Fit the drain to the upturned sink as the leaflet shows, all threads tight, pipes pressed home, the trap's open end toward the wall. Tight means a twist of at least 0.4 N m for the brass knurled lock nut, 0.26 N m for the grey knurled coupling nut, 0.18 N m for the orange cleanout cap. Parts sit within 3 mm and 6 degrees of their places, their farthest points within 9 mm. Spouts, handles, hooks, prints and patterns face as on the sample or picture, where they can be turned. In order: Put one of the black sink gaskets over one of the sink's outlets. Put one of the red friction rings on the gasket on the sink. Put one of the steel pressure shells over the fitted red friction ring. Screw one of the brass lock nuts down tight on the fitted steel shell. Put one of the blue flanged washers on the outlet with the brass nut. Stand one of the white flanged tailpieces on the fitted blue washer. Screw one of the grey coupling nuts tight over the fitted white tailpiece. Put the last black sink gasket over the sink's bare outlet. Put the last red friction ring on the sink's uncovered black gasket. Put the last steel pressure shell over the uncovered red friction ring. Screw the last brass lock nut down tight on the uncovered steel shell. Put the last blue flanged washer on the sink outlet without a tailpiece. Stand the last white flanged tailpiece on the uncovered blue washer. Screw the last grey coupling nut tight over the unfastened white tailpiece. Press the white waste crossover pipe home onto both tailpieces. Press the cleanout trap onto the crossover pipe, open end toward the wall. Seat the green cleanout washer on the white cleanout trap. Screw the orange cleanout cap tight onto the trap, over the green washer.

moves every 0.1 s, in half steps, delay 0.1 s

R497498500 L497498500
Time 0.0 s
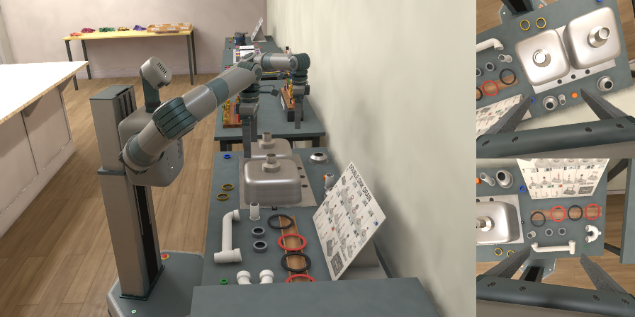C525 R509645588500600500481500402128e456592524 L565661692500600500519500598128e516608760

R497496500 L497496500
R497488500e504492502 L497488500e503492497
R499478501e504480502 L497476500e503480497
R499464501e504466502 L497464500e503466497
R497452500e504456502 L497452500e503456497
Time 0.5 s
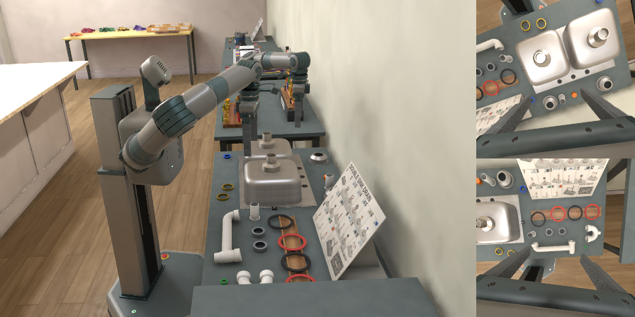C525 R509643588500600500481500402128e456590524 L565658692500600500519500598128e516606760

R497442500e504448502 L499442501e503448494
R497432500e503444503 L499432501e503442494
R497432500e504442504 L497432500e503442494
R497436500e504444502 L497436500e503444494
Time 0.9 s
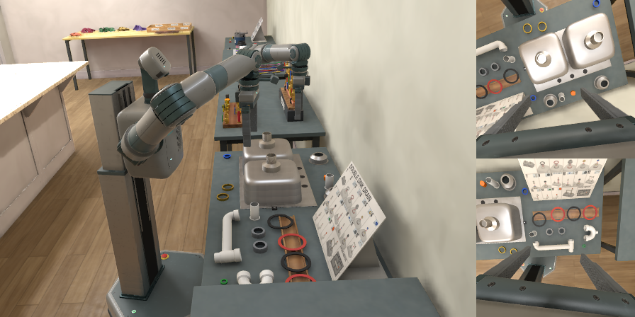C525 R509634588500600500481500402128e456582524 L565649692500600500519500598128e515598760

R497442500e504446502 L497440500e504446496
R499444501e504446502 L499442501e503446497
R499444501e504446502 L497442500e502446496
R499444501e504448502 L497444500e503448497
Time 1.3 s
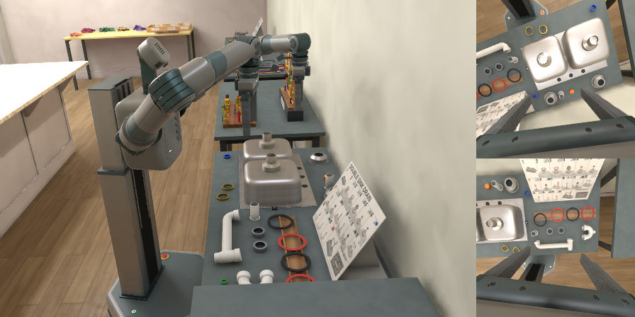C525 R509624588500600500481500402128e455573524 L565639692500600500519500598128e515589760

R497442500e504448502 L497444500e503448494
R497446500e504450502 L497446500e504450496
R497448500e504450502 L499448501e504450496
R497446500e504450502 L497446500e504450496
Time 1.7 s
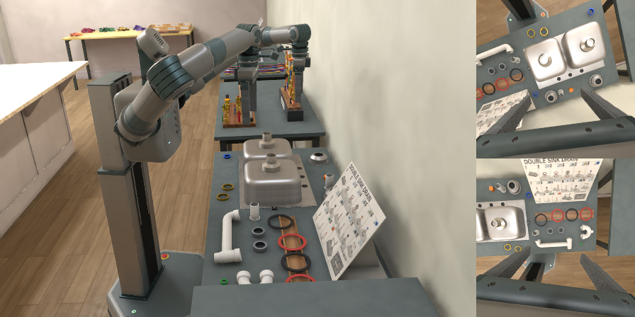C525 R509615588500600500481500402128e455563524 L565630692500600500519500598128e515580760

R497448500e506450500 L497448500e504450496
R497442500e504448502 L497442500e503446494
R497446500e504448502 L497446500e504448496
R497444500e504448502 L497442500e503448494
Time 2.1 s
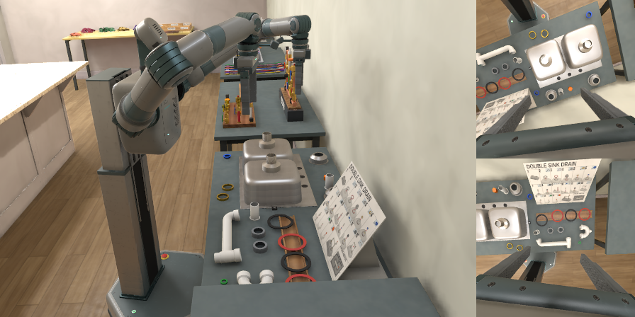C525 R509606588500600500481500402128e455555524 L565621692500600500519500598128e515571760

R496446501e504450502 L497446500e504450496
R497446500e504450502 L499446501e504450496
R497446500e504450502 L499446501e504448496
R499446501e504448502 L497446500e504448496
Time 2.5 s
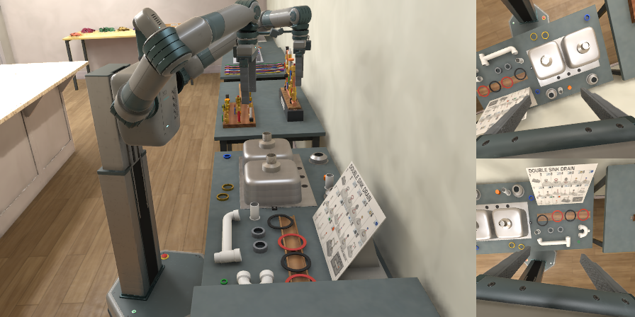C525 R509597588500600500481500402128e455546524 L565613692500600500519500598128e515562760

R499448501e506448500 L497448500e504448496
R496454501e506450500 L497454500e504450499
R497464500e506460497 L497464500e504460499
R497476500e504474499 L497476500
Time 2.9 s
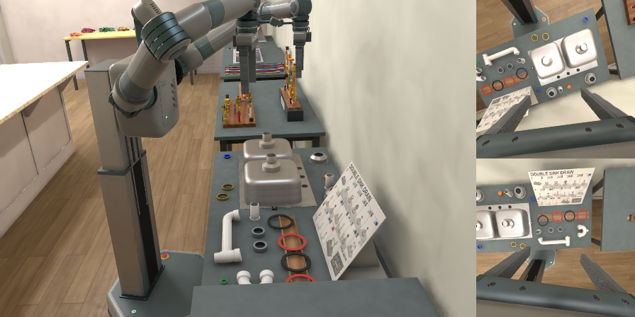C525 R509589588500600500481500402128e456537524 L565605692500600500519500598128e515553760

hold
hold
hold
hold
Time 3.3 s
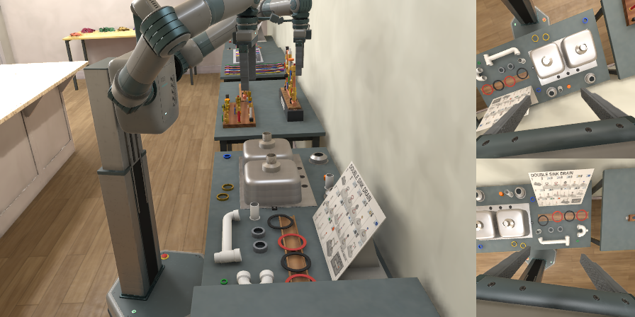C525 R509587588500600500481500402128e456534524 L565603692500600500519500598128e516550760

hold
L496496501 B501502501
B505510506
B510522512
B516535519
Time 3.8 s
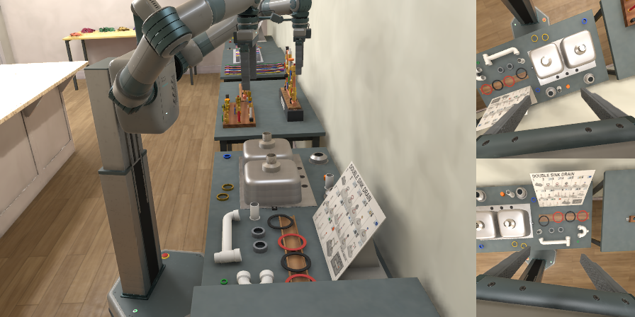C525 R511587590500600501482501402128e457534525 L565602695500600501518499598128e516550762

B520546524
B523553529
B525558531
B525559532
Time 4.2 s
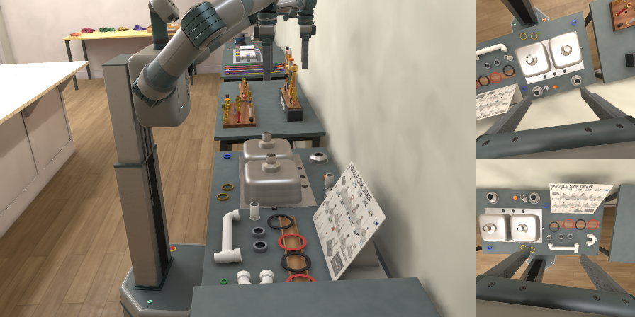C525 R530587619499600500489500401128e478533547 L576603727500600500510500599128e520550786

B524557530
B522551528
B520544525
B516535520
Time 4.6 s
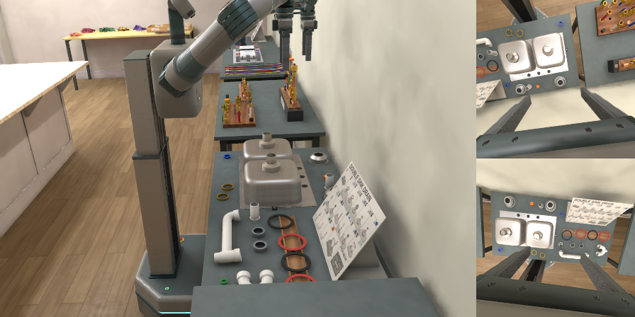C525 R546587652500600500498500400128e501533575 L583603763500600500502500600128e522550818

B510524513
B505511506
hold
hold
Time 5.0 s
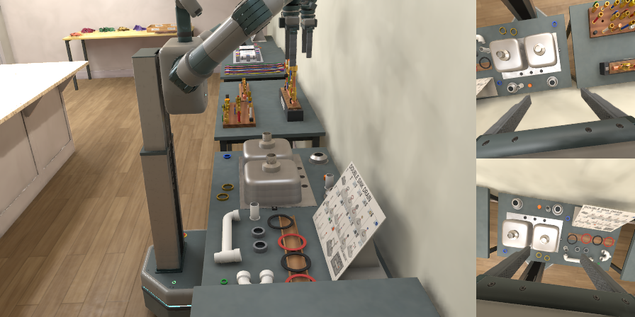C525 R552587665500600499501499400128e512534589 L585603778500600499499501600128e522550833

hold
hold
hold
hold
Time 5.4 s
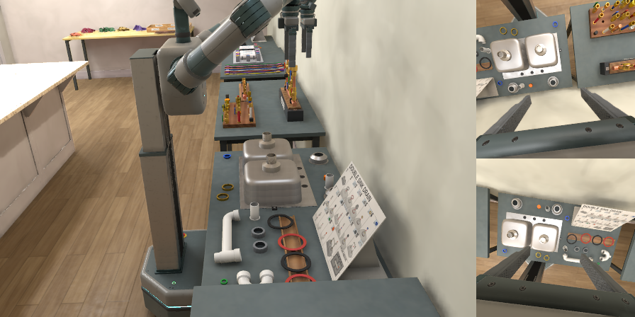C525 R551587662500600500501500400128e512534589 L584602775500600500499500600128e522550832

hold
hold
hold
hold
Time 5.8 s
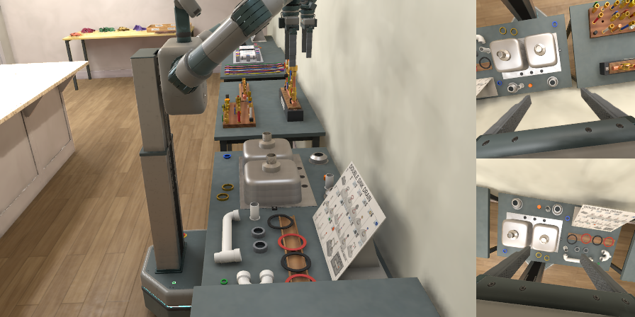C525 R552587663500600500501500400128e512533589 L584603776500600500499500600128e522550833

hold
hold
R496500496500502500500 L495486507
R492504488500506500500 L488474516
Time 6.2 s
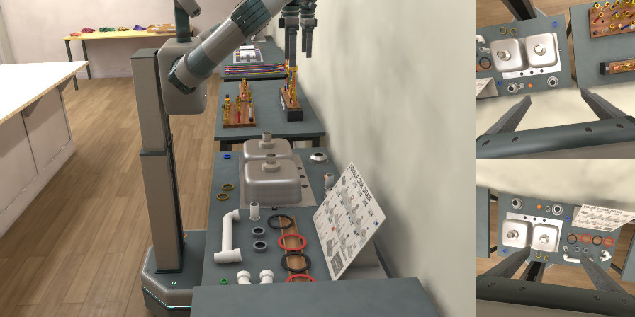C525 R552587663500600500501500400128e512533589 L585603776500600500499500600128e522550833

R488532475500510500500 L474470543
R484564465500514500500 L460482572
R483596458500518500500e494548452 L449502598
R482616454500518500500e491556449 L443524612
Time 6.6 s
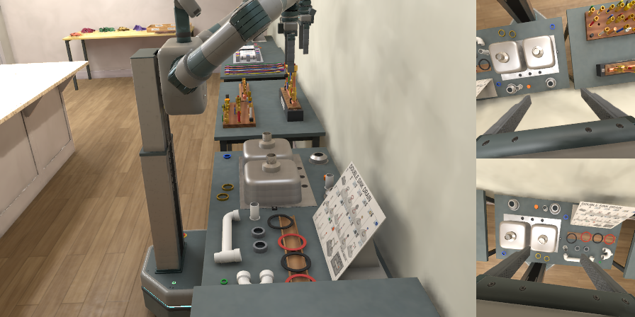C525 R550594659500600500495500400128e511536586 L581599784500600500499500600128e519549837

R482626454500516500500e492562447 L441542616
R484630453500516500500e494568449 L440554615
R484630453500514500500e494570452 L442560611
R484630453500514500500e493570454 L445566608
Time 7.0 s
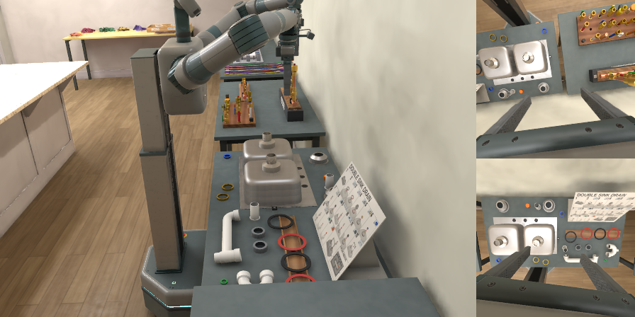C525 R548614652500600500485500401128e509546577 L571606803500600500499500600128e507556852

R482632454500514500500e493570457 L445570605
R482632454500514500500e493572460 L446574604
R482632457500514500500e493574463 L448580600
R483632455499514499500e493570469 L449586596
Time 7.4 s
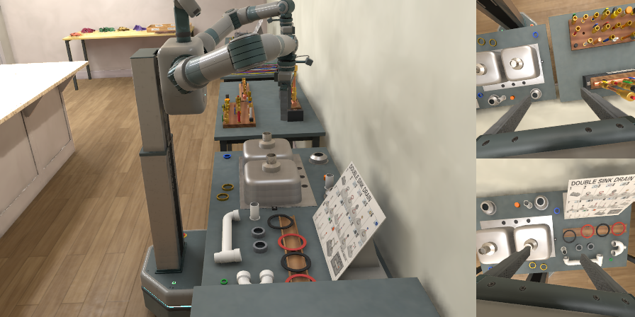C525 R545637644499600500477500403128e508557569 L563618821500600500499500600128e493566863

R483632455499514499500 L454592586
R485632457500512497500 L460594575
R485632457501512499500 L471580551
R483632458500512500500e492570480 L482562530
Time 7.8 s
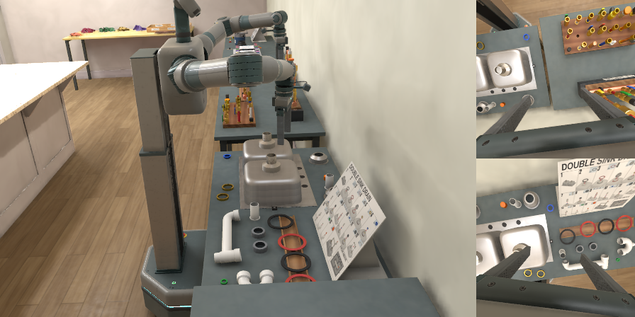C525 R543659637500600500470500405128e506569564 L556633835500600500499500600128e481577871

R483632458500512500500 L491536511e488510505
R485632457500512500500e489582483 L496516504
R485632457501512499500
R483634458500514497500
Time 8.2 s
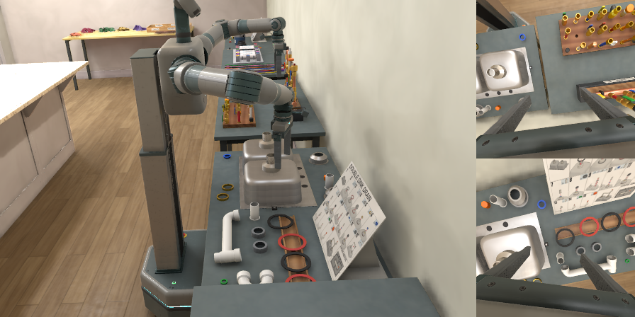C525 R541681630499600500464500407128e504581560 L554640837500600500499500600128e477581873

R485634460500514497500
R485634460499514499500e489580494
R486634461500514500500e493576498
R486634461500514500500
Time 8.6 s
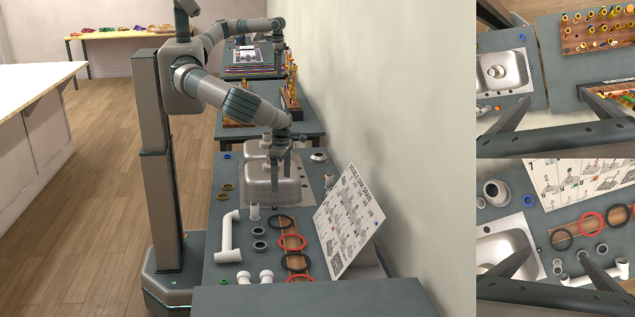C525 R539704624500600500456500410128e502595558 L554640838500600500499500600128e477580873

R487632465500514497500
R490624471500512497500
R491602481
R495574491500504500500
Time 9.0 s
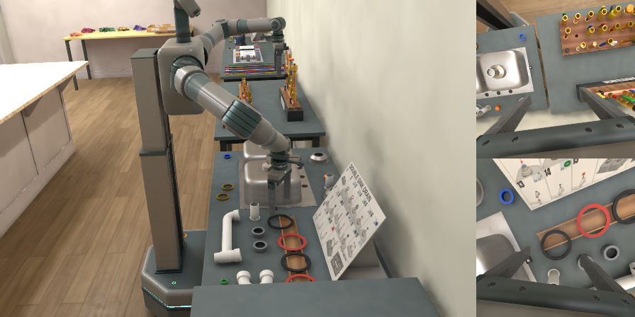C525 R537726618500600500449500414128e502607559 L554640837500600500499500600128e477580873

R497542497
hold
hold
hold
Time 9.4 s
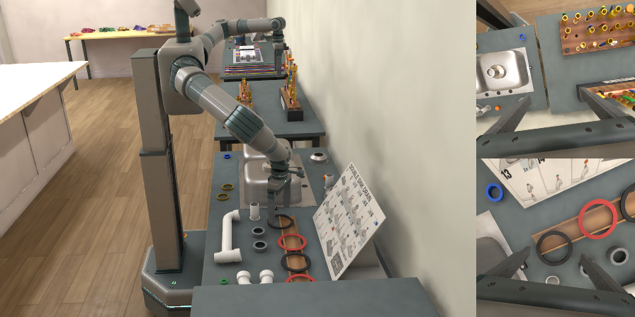C525 R537733618500600500448500414128e503612561 L554640837500600500499500600128e477580873

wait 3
R497496500 L496496498
hold
hold
R499498499
hold
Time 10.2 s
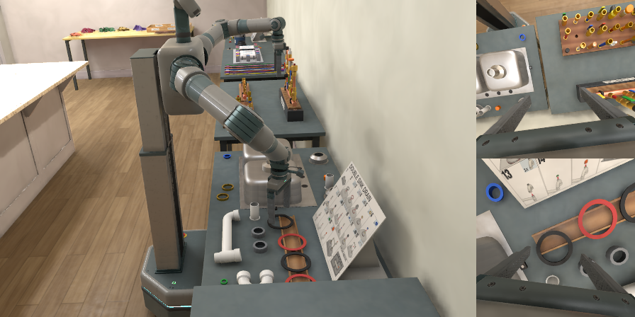C525 R537733618500600500449500414128e503612561 L554640837500600500499500600128e477580873

hold
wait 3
R500508500
R501518501e516506512
R504536502
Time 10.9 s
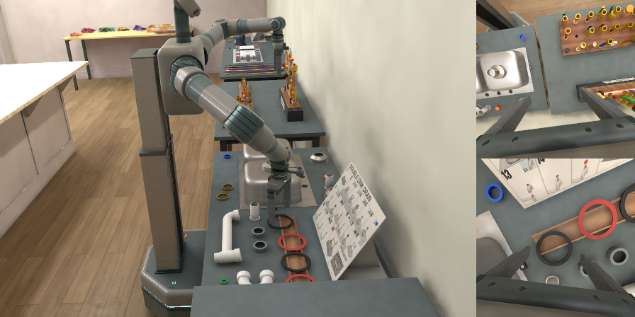C525 R537733618500600500448500414128e503612561 L554640837500600500499500600128e477580873

R506548503
R501546501
R500536500
R499520499
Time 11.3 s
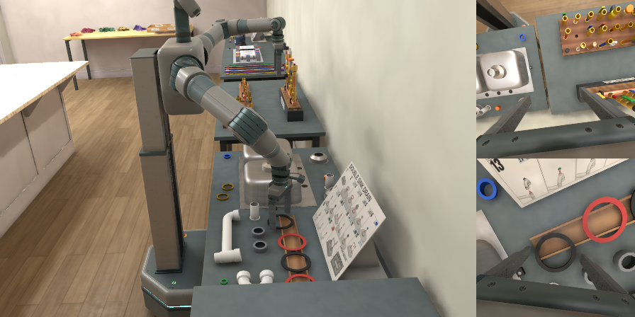C525 R538741618499600500449500414128e507615564 L554640837500600500499500600128e477580873

hold
hold
hold
R500498500500500500482
hold
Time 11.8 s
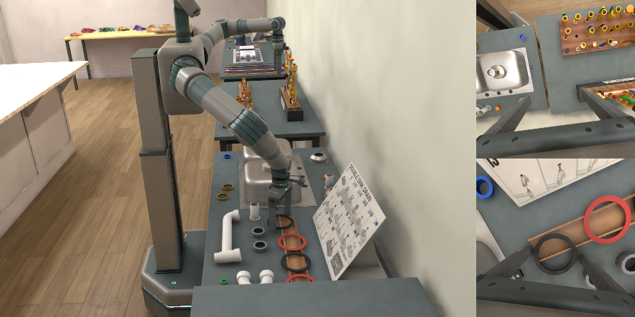C525 R538742618500600500449500414128e507616564 L554640837500600500499500600128e477580873

hold
hold
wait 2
R497500500500500497496
hold
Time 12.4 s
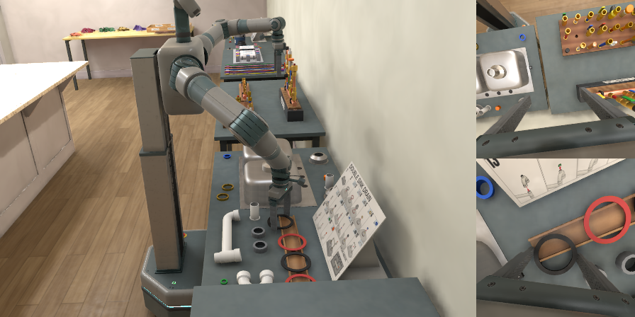C525 R538742618499600500449500414110e507616564 L554640837500600500499500600128e477580873

hold
hold
hold
R497482500
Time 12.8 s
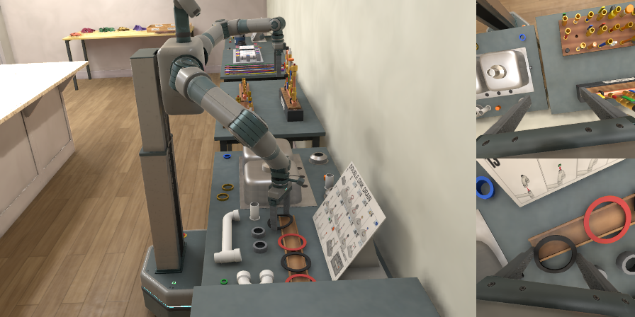C525 R538743618501600500449500414106e507617564 L554640837500600500499500600128e477580873

R497462500
R500430503
R500402508
R499380520501498501500e489438483
